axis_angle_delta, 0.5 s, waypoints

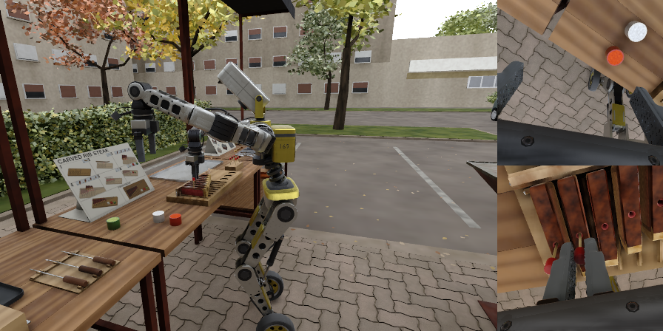R 370 35 119, 4 -1 -100, -33 -94 -1, 11. L 464 419 322, 0 0 -100, 0 -100 0, 110. Base. Camera 152 1340 518, -4 -97 -26, -100 4 -1

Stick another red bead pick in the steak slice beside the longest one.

right position: 0.0 0.0 -0.1; gripper: 2.2
left position: 0.0 0.0 0.0
base: 0.0 0.0 0.0
